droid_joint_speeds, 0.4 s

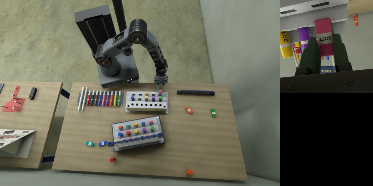R joints -73 44 117 -79 62 -21, 331 322 954, 83 -26 -50, 30 95 1, 23. Torso joints 590. Base. Camera 713 121 1934, -38 4 -92, 26 96 -6

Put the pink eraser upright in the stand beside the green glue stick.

[-0.01, 0.08, -0.04, -0.03, 0.00, 0.03, 1.00, 0.000, 0.000, 0.000, 0.000]
